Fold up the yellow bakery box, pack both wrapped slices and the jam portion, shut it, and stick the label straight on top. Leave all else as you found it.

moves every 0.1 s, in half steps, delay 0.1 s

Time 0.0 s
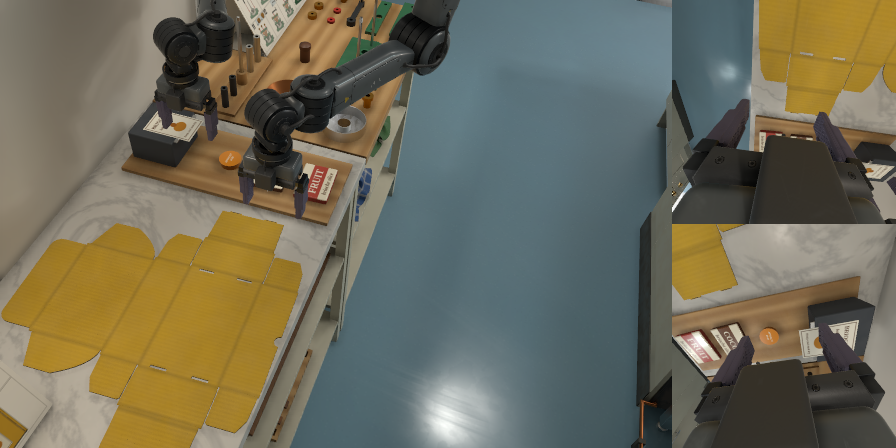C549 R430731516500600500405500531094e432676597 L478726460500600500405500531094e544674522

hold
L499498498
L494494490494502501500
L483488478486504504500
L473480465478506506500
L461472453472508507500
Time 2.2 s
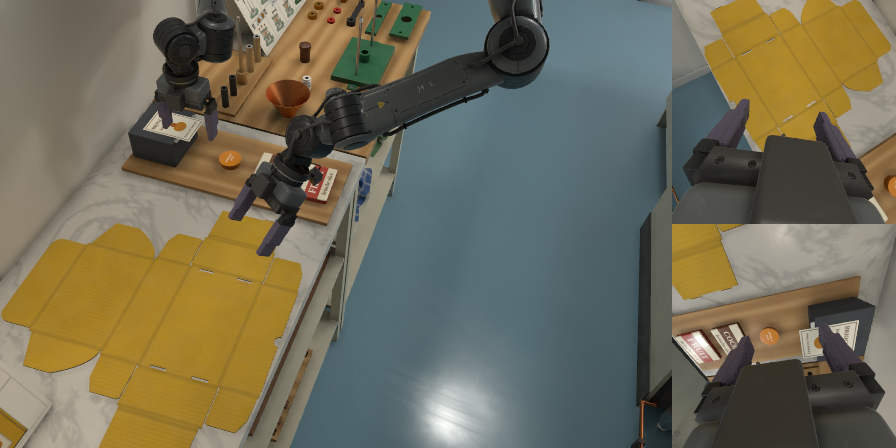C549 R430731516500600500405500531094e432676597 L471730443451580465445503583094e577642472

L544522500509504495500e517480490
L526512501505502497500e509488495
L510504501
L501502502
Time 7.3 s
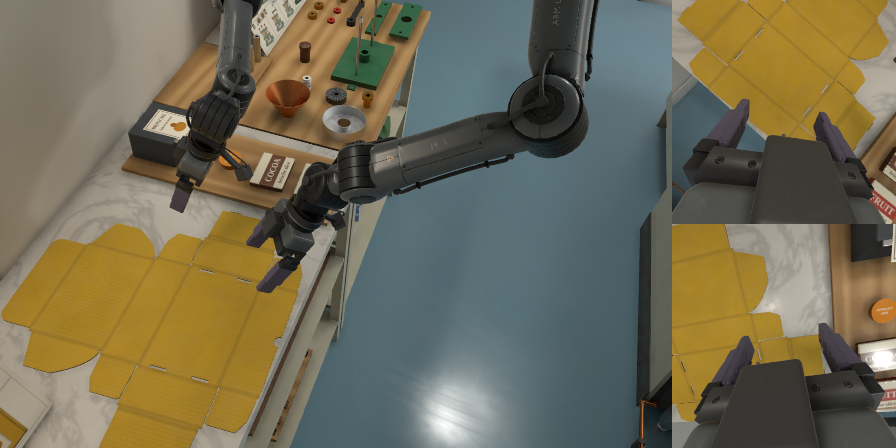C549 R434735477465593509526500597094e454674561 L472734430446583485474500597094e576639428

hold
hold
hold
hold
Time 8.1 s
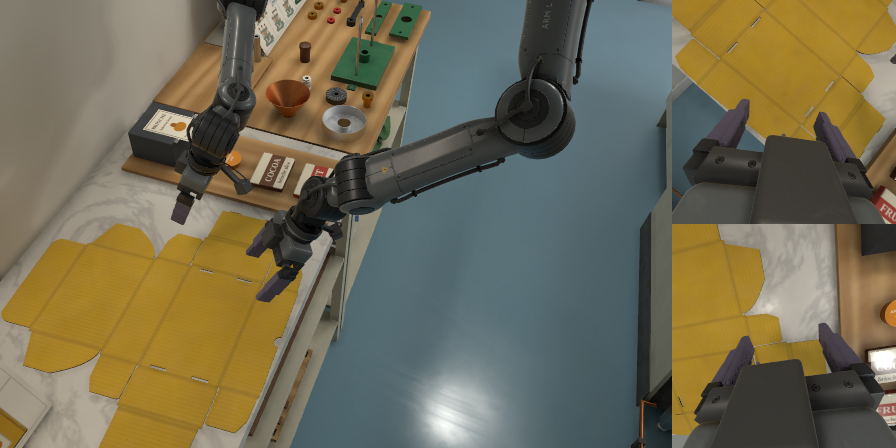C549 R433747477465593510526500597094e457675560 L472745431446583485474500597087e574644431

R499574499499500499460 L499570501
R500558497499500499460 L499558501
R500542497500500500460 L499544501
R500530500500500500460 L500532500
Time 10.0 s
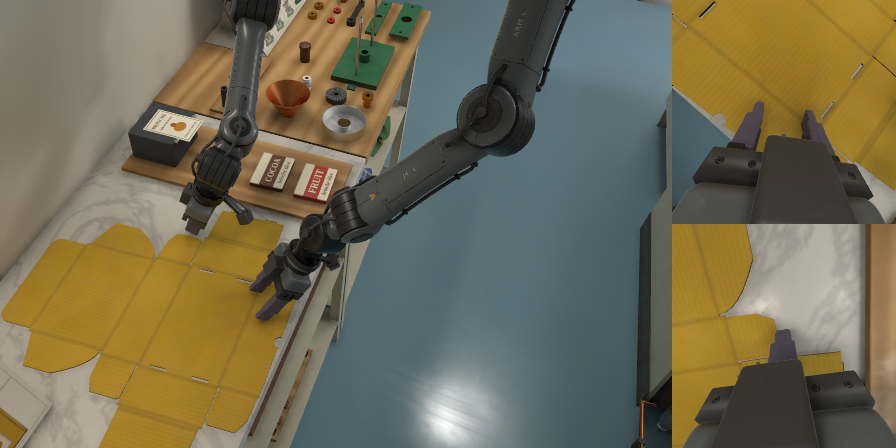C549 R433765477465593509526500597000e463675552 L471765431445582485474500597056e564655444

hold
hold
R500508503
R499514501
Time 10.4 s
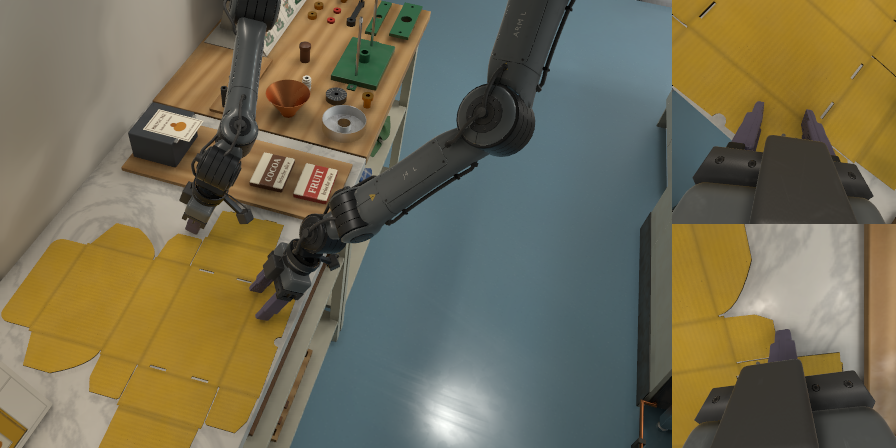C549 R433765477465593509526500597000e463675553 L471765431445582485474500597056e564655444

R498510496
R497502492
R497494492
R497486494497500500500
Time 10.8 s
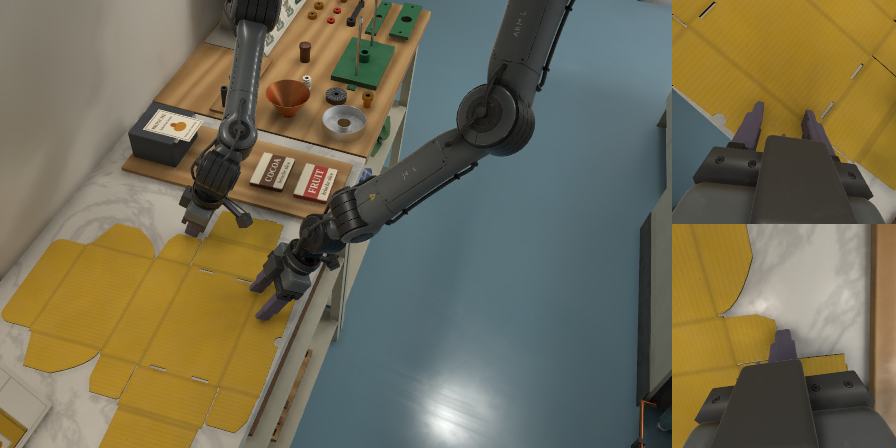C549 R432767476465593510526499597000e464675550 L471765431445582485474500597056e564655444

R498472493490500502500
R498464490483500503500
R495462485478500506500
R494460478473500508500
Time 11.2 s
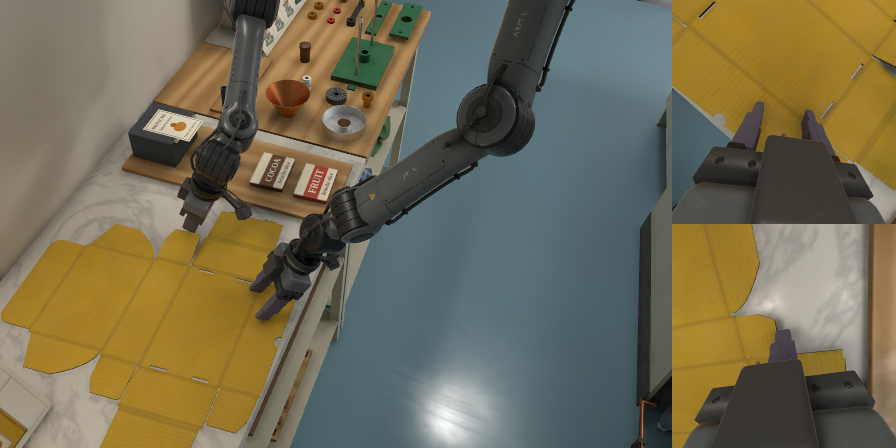C549 R432761475464593502526507596000e463676555 L471765431445582485473500596056e564655444

R492460471471500508500
R490464464468500508500e487500526
R487472455468500508500
R487480449469498510500
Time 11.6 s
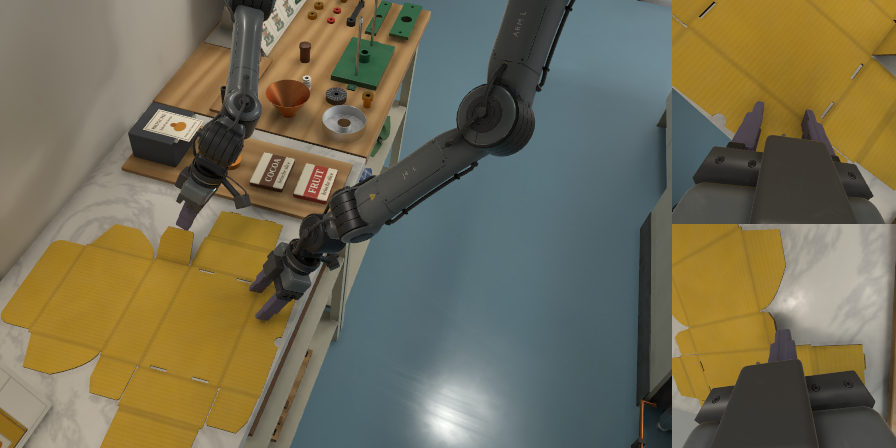C549 R430752468458589482525530592000e460676562 L471765431445582485473500596056e564655444

R486492448471500508500
R486502448475500506500
R484516447485500505500
R486530448
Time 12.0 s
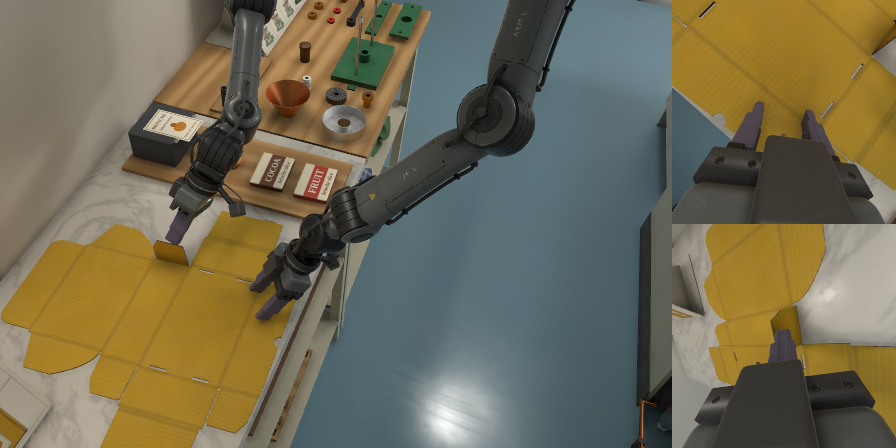C549 R427752456454582465522549584000e461676560 L471765431445582485473500596056e564655444

R489540457
R492546468
R495542482
R497534489
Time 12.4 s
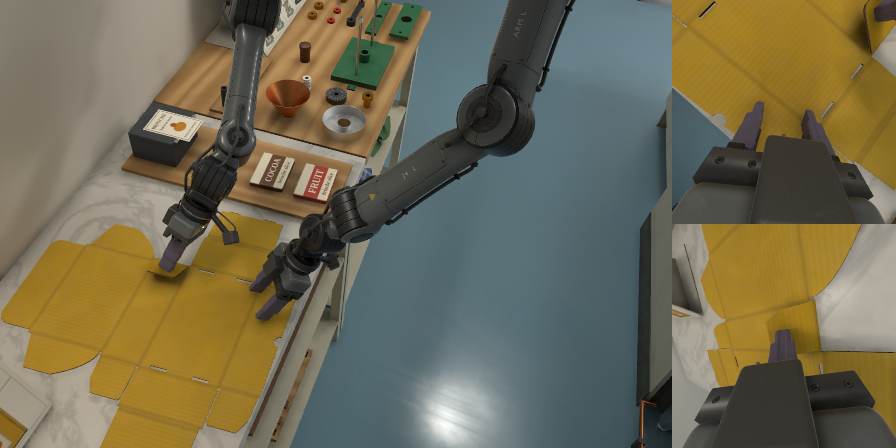C549 R424760446453581464522550584000e464674545 L471765431445582485473500596056e564655444

R498524496
R500508503
R505474518513500495500e484506526
R510444536527500492500
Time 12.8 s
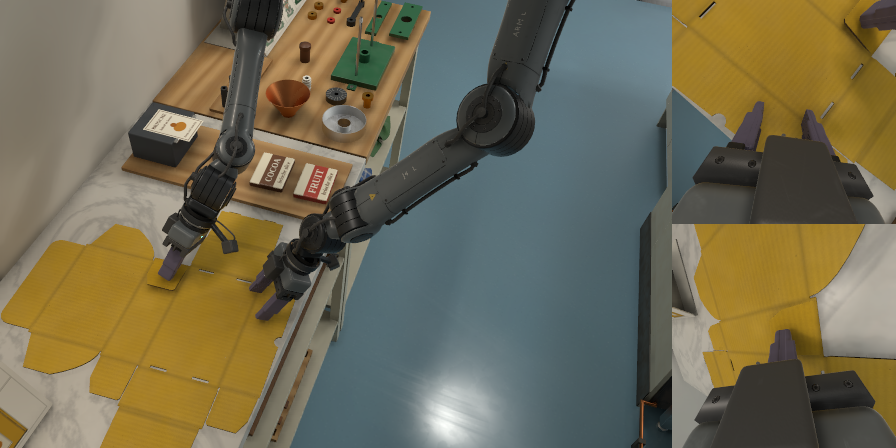C549 R424763445454582465523549584000e465672539 L471765431445582485473500596056e564655444

R510442553532498492500
R515458563535500492500
R516476567535500492500
R516490559529500492500
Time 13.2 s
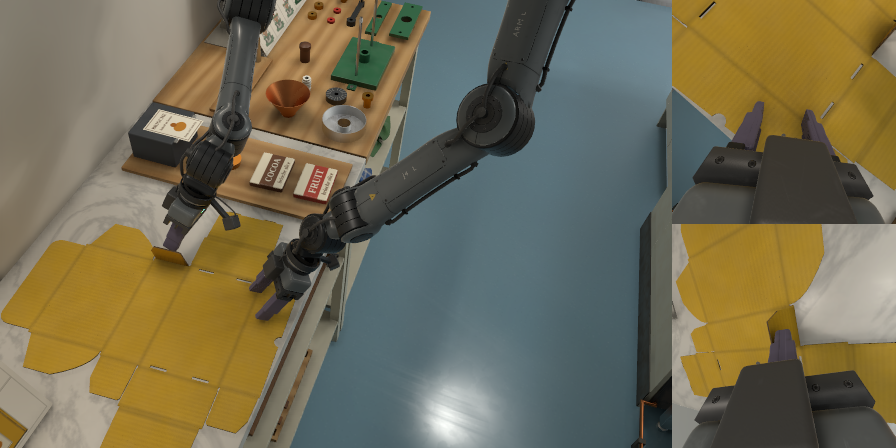C549 R427752456459590486525526593000e461674548 L471765431445582485473500596056e564655444

R510498539518500495500
hold
hold
R499500504
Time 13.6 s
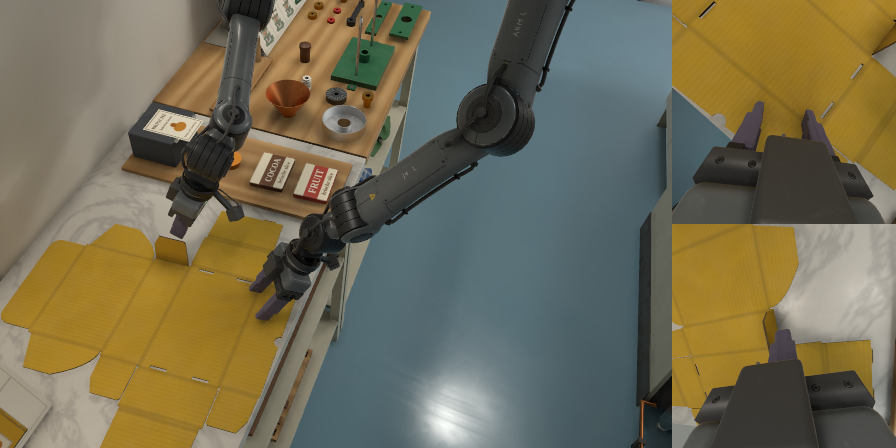C549 R429752463462592496525515596000e460674550 L471765431445582485473500596056e564655444

hold
R499498504501500499540
R497486503504500498540
R493474499504500498540
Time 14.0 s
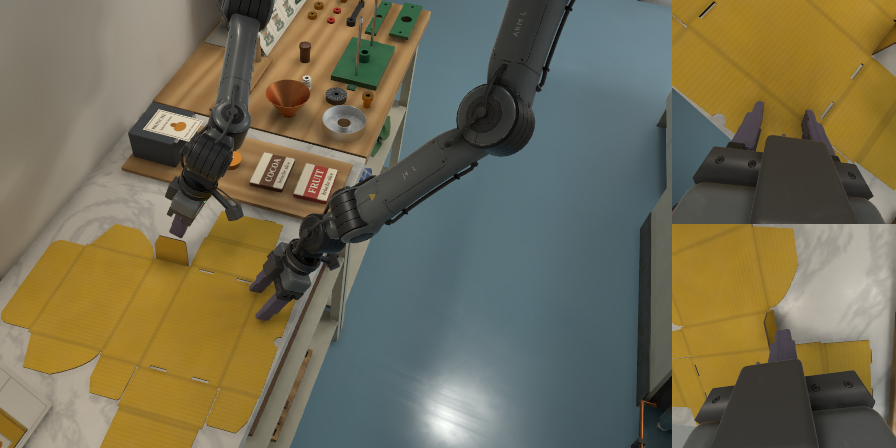C549 R429751463462593497525514596000e460674550 L471765431445582485473500596056e564655444

R491472495503500500540
R494478492501500501540
R497492492503500500532
R498508490
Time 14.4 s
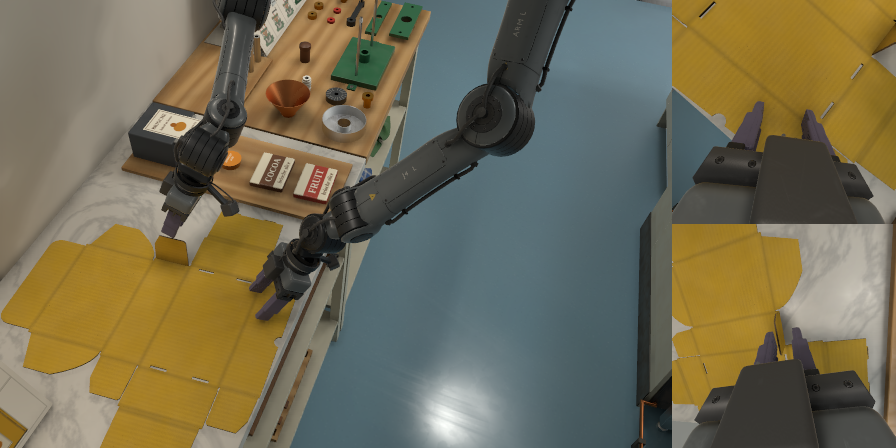C549 R427746461463593499525511596039e459673548 L471765431445582485473500596056e564655444

R497530492
R497548494
R498554496
R500548497
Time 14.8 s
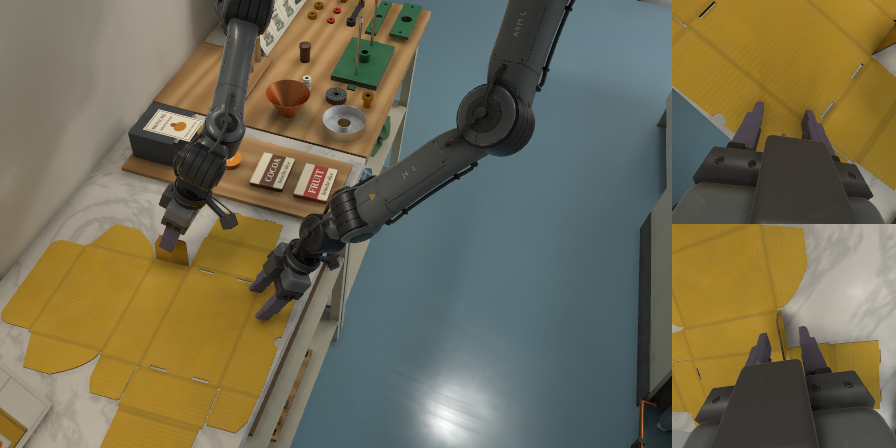C549 R427753459463593499525511596042e461672544 L471765431445582485473500596056e564655444

R500528500
hold
hold
R499502501507500498460
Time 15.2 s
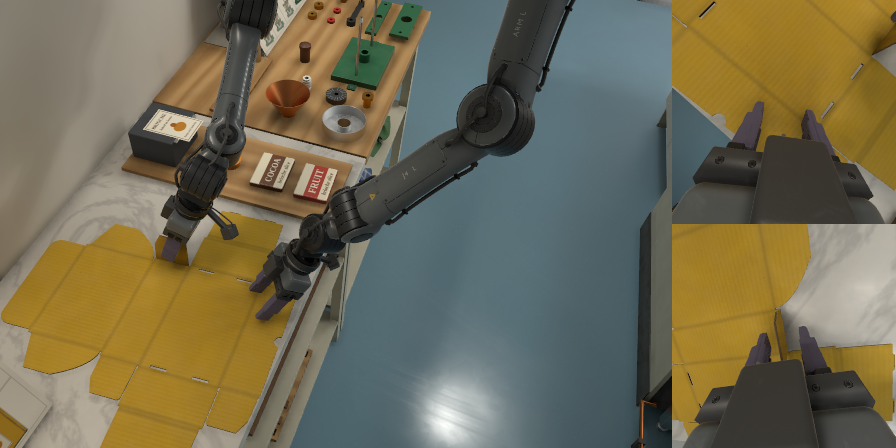C549 R427758458463593499525511596042e462671540 L471765431445582485473500596056e564655444

R499502499511500497460
R498498496507500498460
L504516507
L504494507
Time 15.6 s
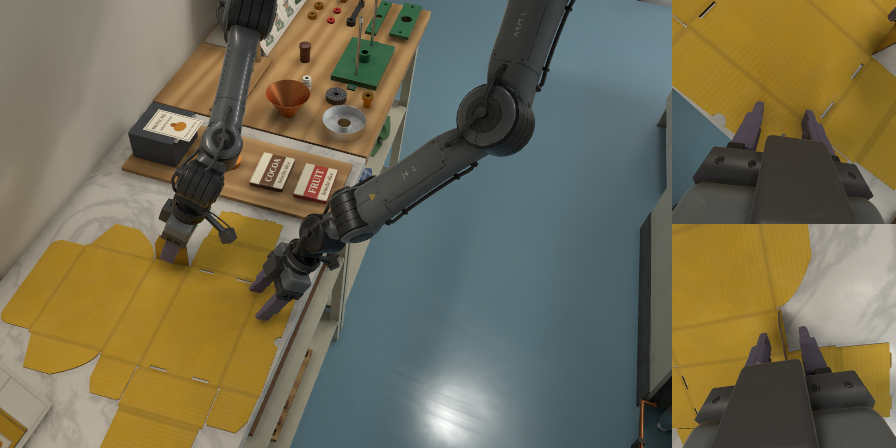C549 R426758457464593504525506597040e462669536 L471765431445582485473500596056e564655444

R500500500500498500467 L507468507501500496500e516478471
R514500483501486499500 L513452495501492496500e524472465
R523498464500472500500 L522456482500482494500e532478472
R531498458500466500500 L531472488500480494500e531488482
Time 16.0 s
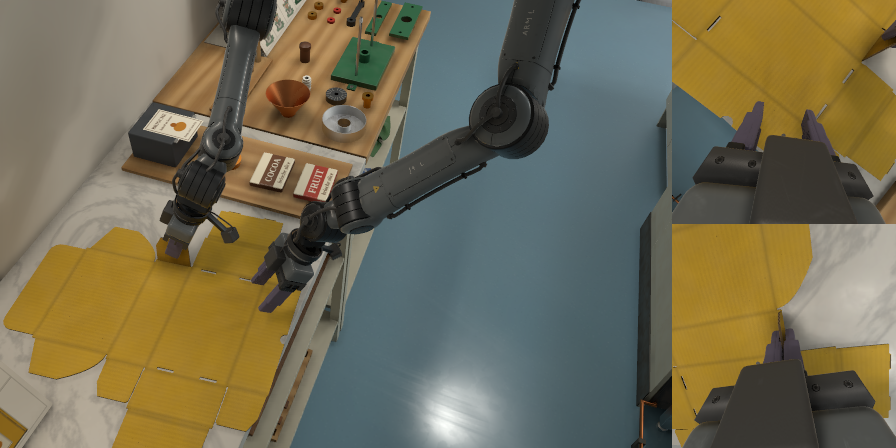C549 R428758455464593502518505598007e462669535 L473758431448584483469500595056e568652439

R533502465500466500500 L535486495501480496500e529494489
R540500463500466500500 L541490494501480496500
R545500463500466500500 L548492493501480493500
R537500461500466500500 L539494490503480494500
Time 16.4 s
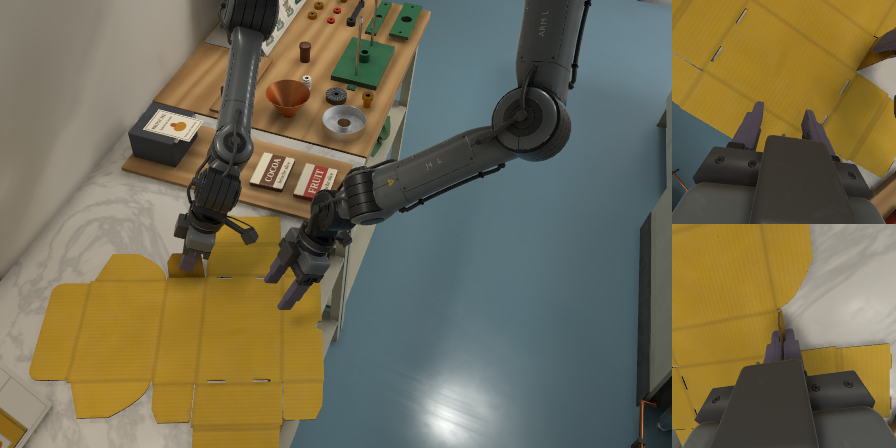C549 R436758446465593492491505599006e464668532 L482755429455586476454501589056e575650436

R517500464500468500500 L520496491503482494500
R488500475499468499500 L492496503503482494500
R468500487499466499500e468492505 L468496514504480496500
R460500493500466500500e463492507 L464500518504480496500
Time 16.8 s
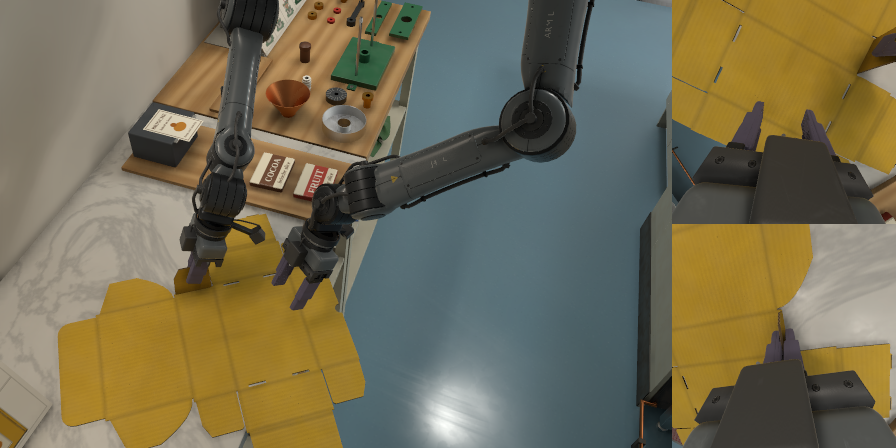C549 R438758439468593483466505594006e463667530 L484753429462588471442502581056e577651436

R464500491500468500500e470492502 L468502517503480494500
R473500494500468500500 L475504518503480494500
R474500498500466500500 L478504523504480496500
R476502502500466500500 L481506526504480496500
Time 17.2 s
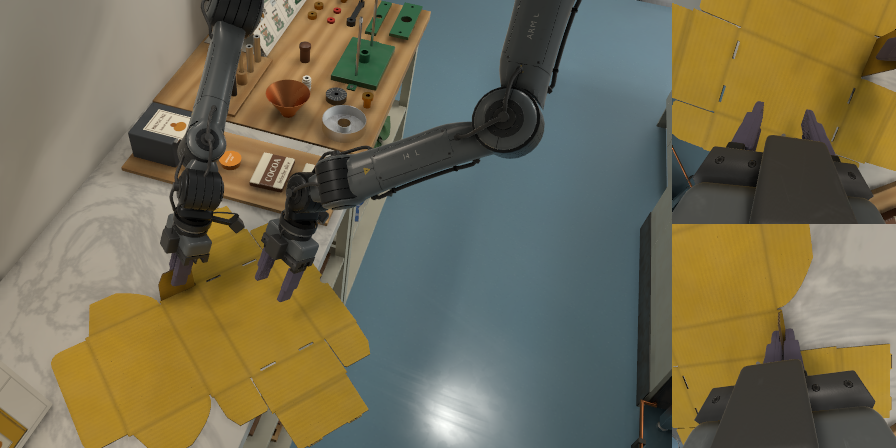C549 R431758438473593476443505582006e456665531 L477754433470590469430502571056e568654441

R482500499500466500500 L485508525506480497500
R484500493500468500500 L488508519504480498500
R484500488500468500500 L492510514503480497500
R488500492500466500500 L494510519506480497500e475508523
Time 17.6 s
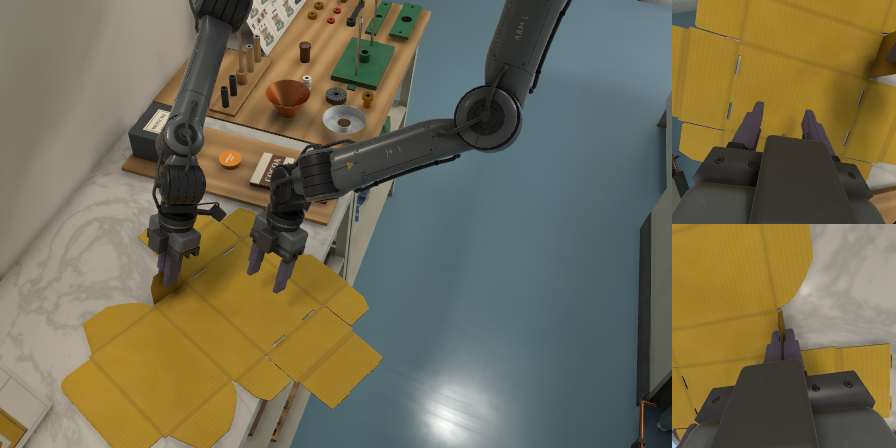C549 R427758437481593469424505564006e451663531 L474755438477592468420501560056e563658448

R491498497500466500500 L497512527507480498500
R495500506500468500500 L498512531504482498500
R495500509500470500500 L498516534504482498500
R495502506500480500500 L498522523
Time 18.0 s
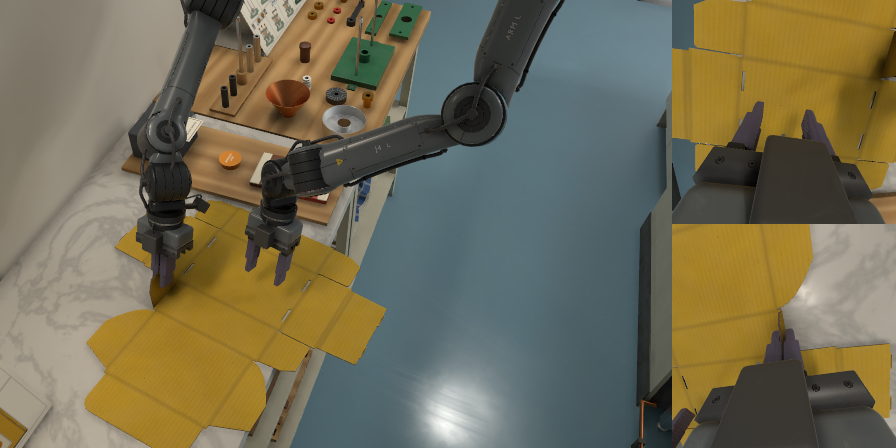C549 R425758437489593466410505543006e447660530 L474758444484594469412500547056e559661453

L499526507
L501526499500500500500
L500524500
R500500500 L500518500
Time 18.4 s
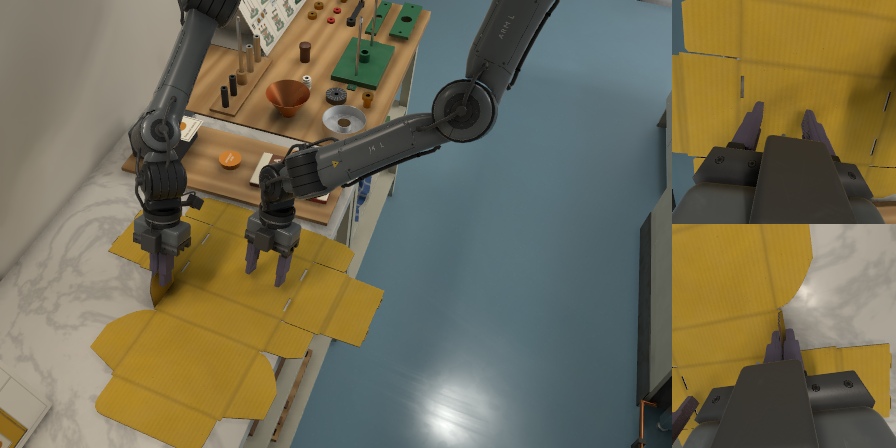C549 R424758437491593465407505537006e446659530 L473764445485594469410500544056e555663458

L501512501
L501512501
L501512501
L502514504
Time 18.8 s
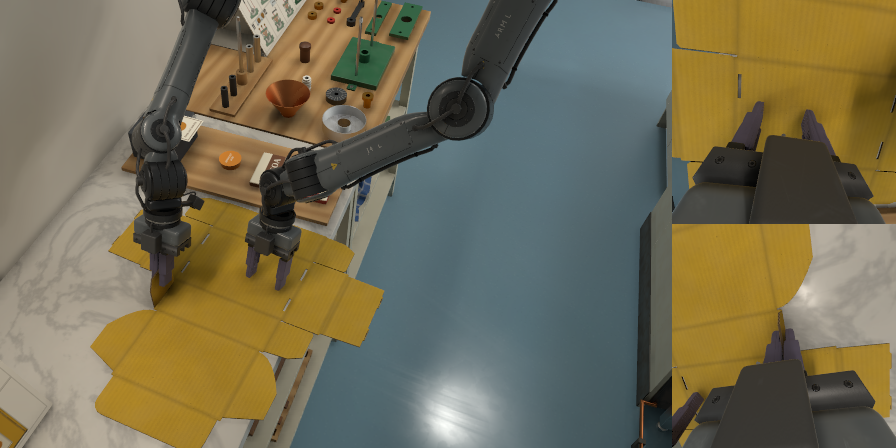C549 R424758437491593465407505537006e446659530 L474766446485594469410500544056e554663459

L503518506
hold
hold
R500498503500500500520
R499496504
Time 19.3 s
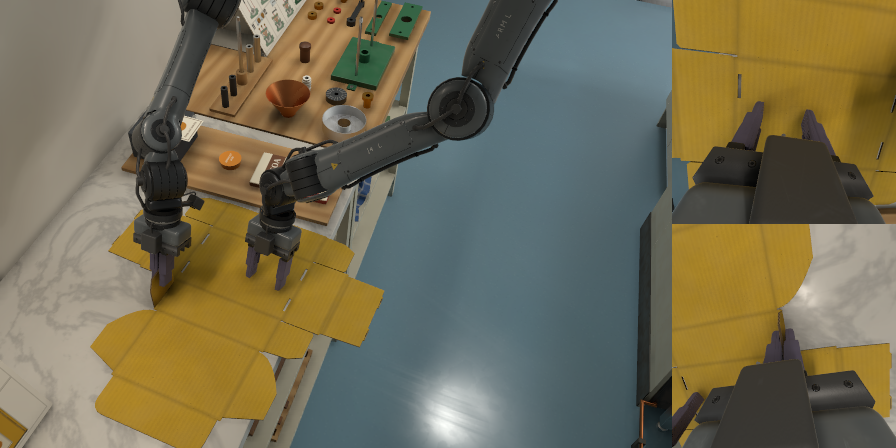C549 R425758437491593465407505537006e446659530 L474766446485594469410500544056e554663459

R499492504
R499486504
R496474507
R496460507501500499500
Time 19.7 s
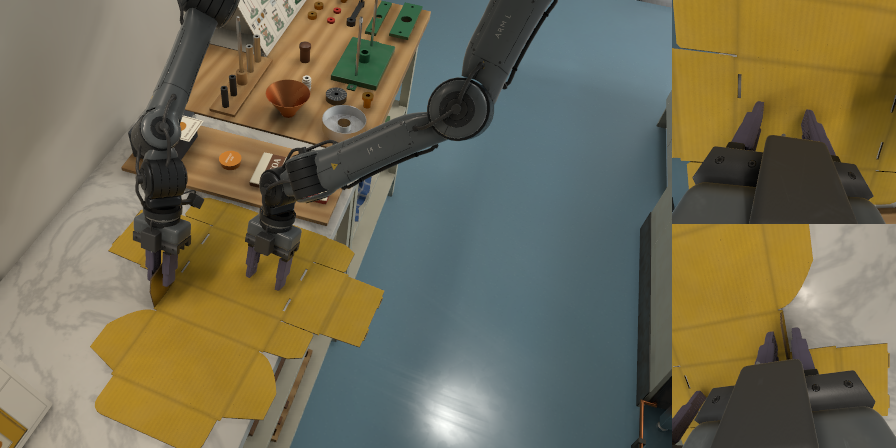C549 R424756437491593465407505537027e445660532 L474766446485594469410500544056e554663459

R490444507500500497500
R488440507498500496500
R489462506
hold
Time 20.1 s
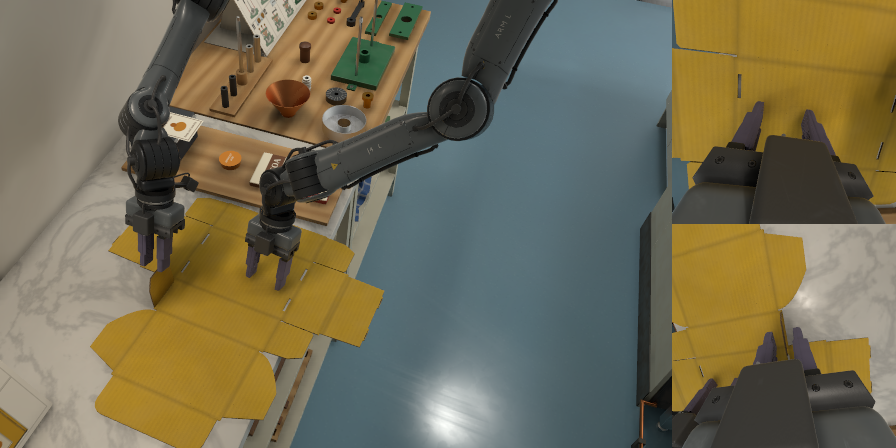C549 R422744439492593464408507537026e440660539 L474766446485594469410500544056e554663459

R500500503
hold
R499502510500500500474
R500508544501500501500e484510543
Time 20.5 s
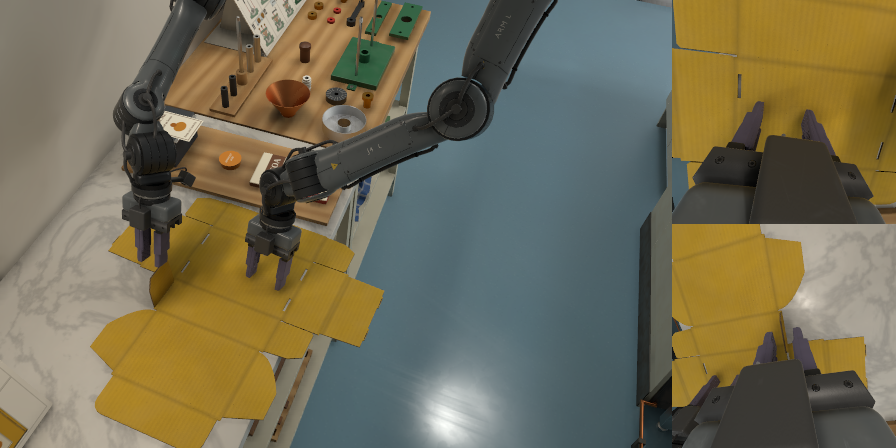C549 R422744439493593464408507537026e440660539 L474766446485594469410500544056e554663459

R500516582500500503500
R501520602500500503500
R502520600500500503500
R499518598502500504500
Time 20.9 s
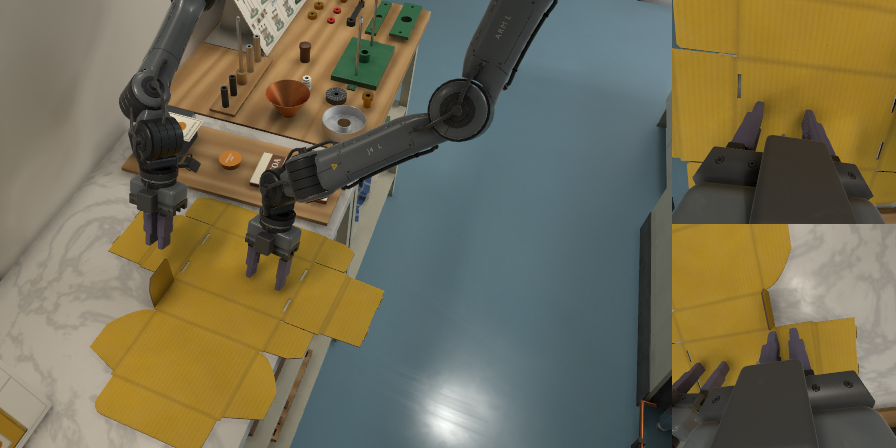C549 R422746453491593464407505537010e436664554 L474766446485594469410500544056e555663459

R499520600502498504500
R499520600
R501520602500500503500
R500522596502500504500
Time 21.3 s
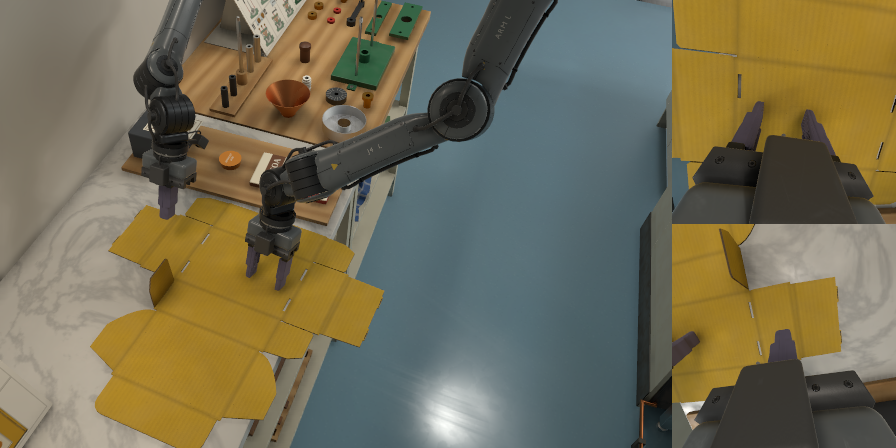C549 R422750475489593465407503537000e434664575 L474766446485594469410500544056e555663459

R502530589502500504500
R505542559
R508552529
R509548508
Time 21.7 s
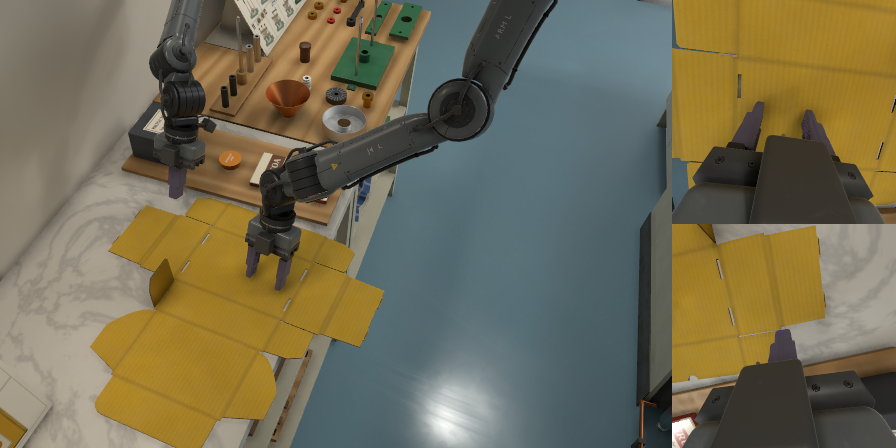C549 R423757493486593465407500537000e434662589 L474766446485594469410500544056e555663459

R506536503
R503526500e502504486
R501518501
R506508500
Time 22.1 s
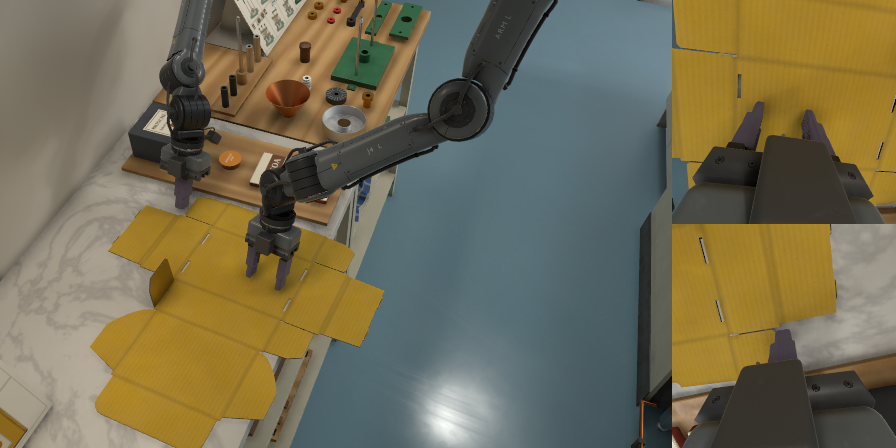C549 R424766493486593465407500537000e436664586 L474766446485594469410500544056e554663459

R514502500
R511494500
R507484501
R508474500497500492500
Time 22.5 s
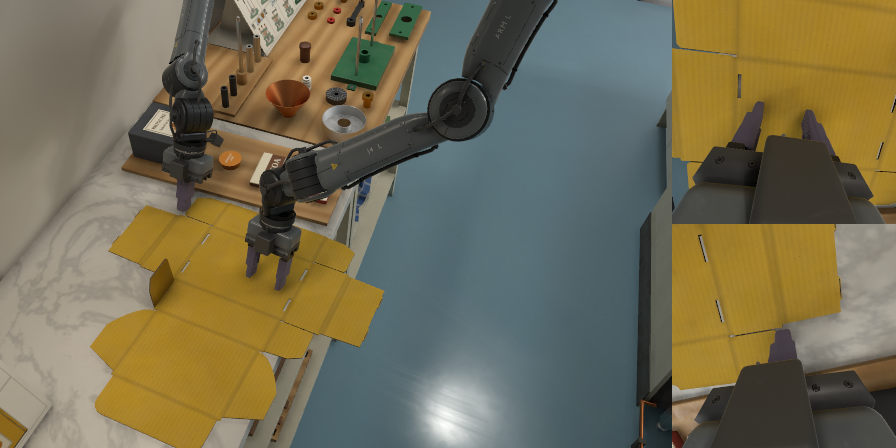C549 R425766493486593465407500537000e437664586 L474766446485594469410500544056e555663459

R513468498494500483500
R517464497491500478500
R524460495491500475500
R531462490488498472500
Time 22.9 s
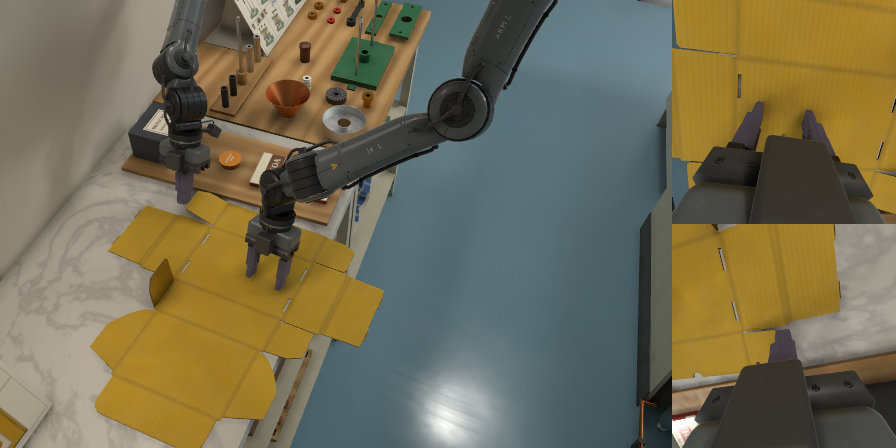C549 R428758492497592461408513537000e434661590 L474766446485594469410500544056e555663459

R538468489486498471500
R545474484488500469500
R552482483489500471500
R556494481488500472500
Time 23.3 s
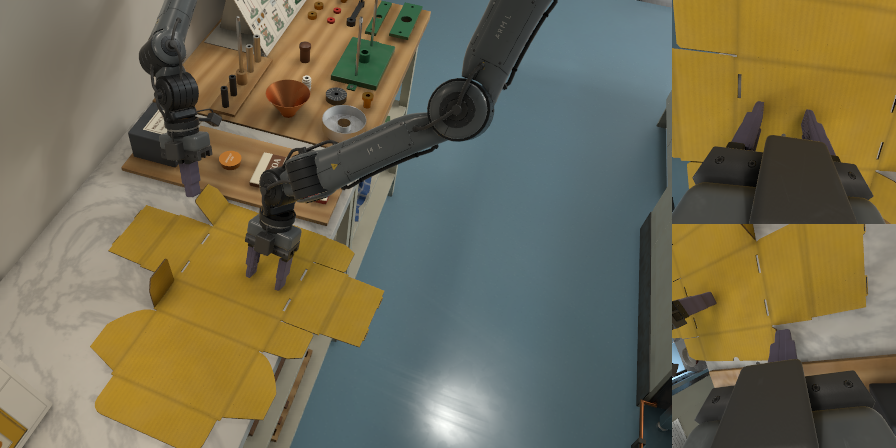C549 R434751489514588454412533535000e434661591 L474766446485594469410500544056e555663459

R557506480491500475500
R556522481495500485500
R550532481
R543542486
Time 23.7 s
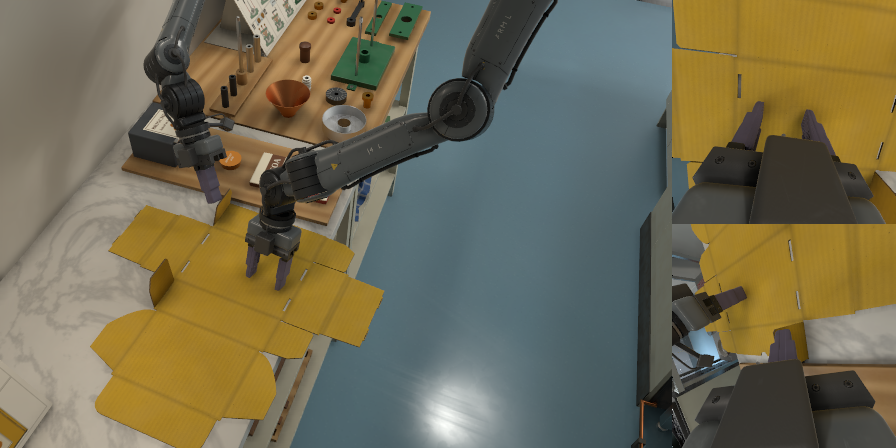C549 R448753484529580448420550532000e439666587 L474766446485594469410500544056e554663459

R535544489
R522542494
R514536497
R507522501
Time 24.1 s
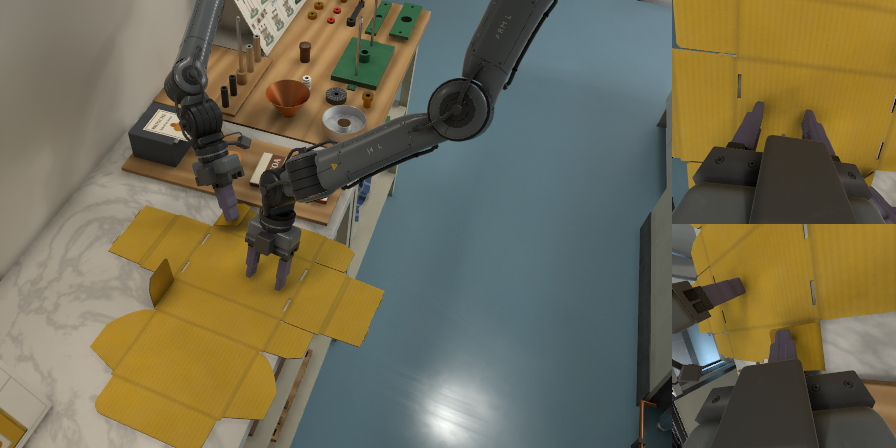C549 R455761481529580448420550532000e444669583 L474766446485594469410500544056e554663459

R502506504501500501500
R486474509505500513500
R468444517511500524500
R450442524512500531500
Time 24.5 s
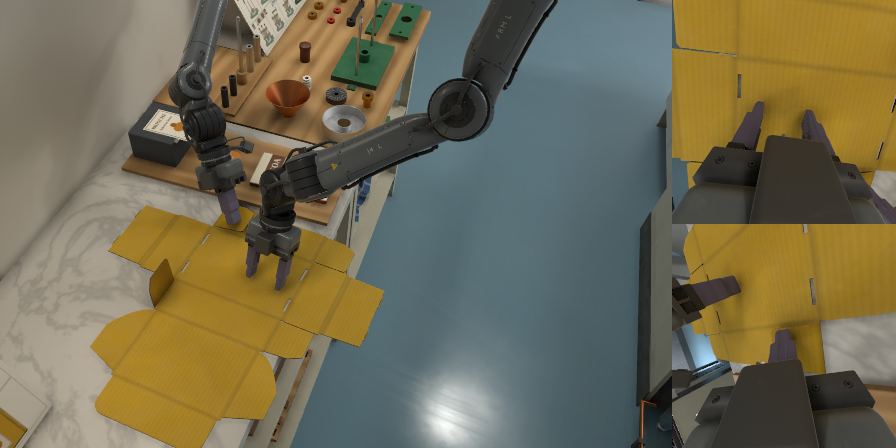C549 R454761481526582449418546533000e444669583 L474766446485594469410500544056e554663459

R443458526514500532500e467474524
R443478526512500531500
R446490523511500527500
R468498517506500517500
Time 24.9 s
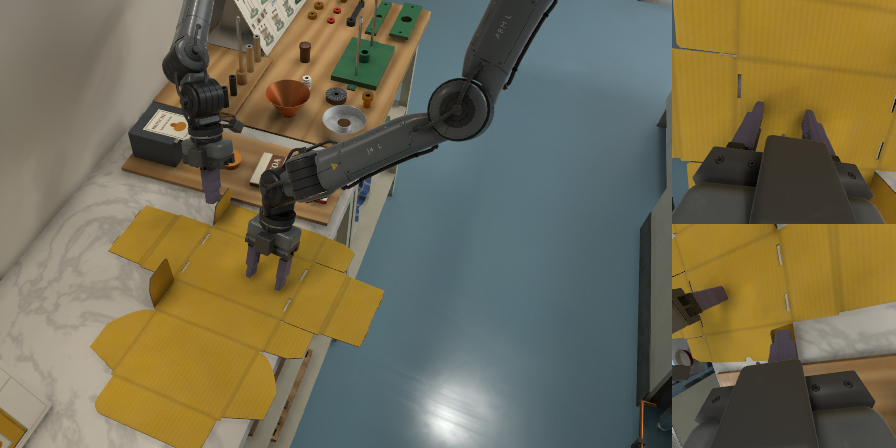C549 R441752487503591458409519536000e436663589 L474766446485594469410500544056e554663459

hold
R500502503501500501500
R499500501
hold
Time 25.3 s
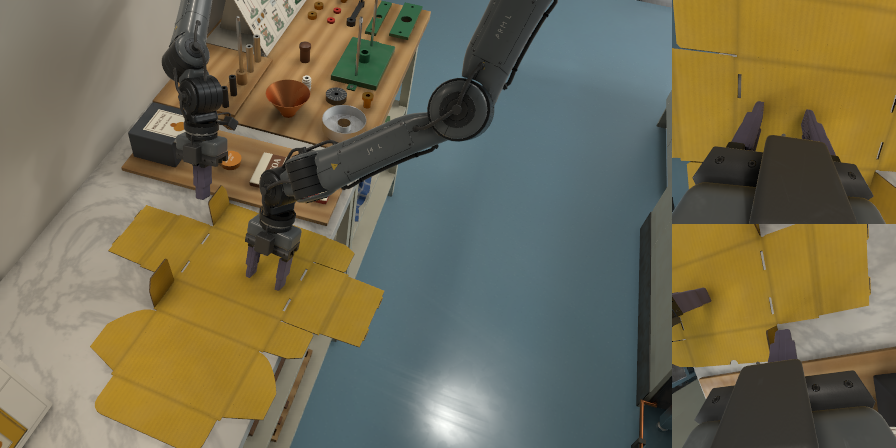C549 R438752488498592460408514537000e436663590 L474766446485594469410500544056e554663459

hold
hold
R500502503
hold
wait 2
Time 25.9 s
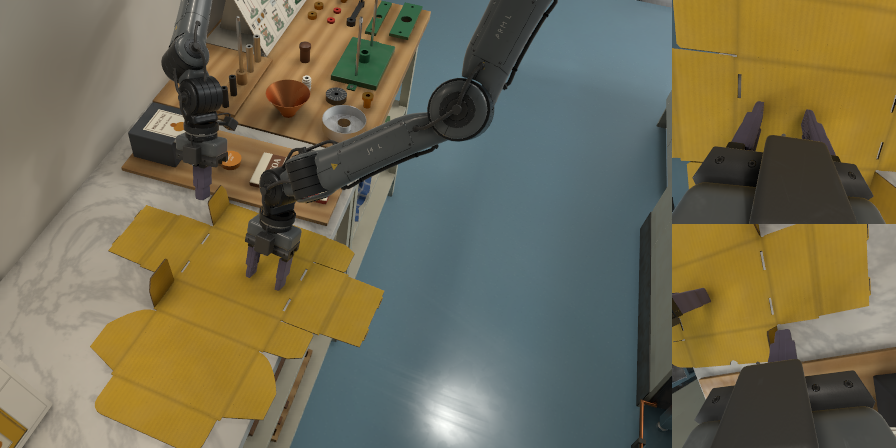C549 R438752488498592460408514537000e436663589 L474766446485594469410500544056e554663459

R459506494500500503500
R419510484499500507500
R403508481499500510500
R406510483499500510500
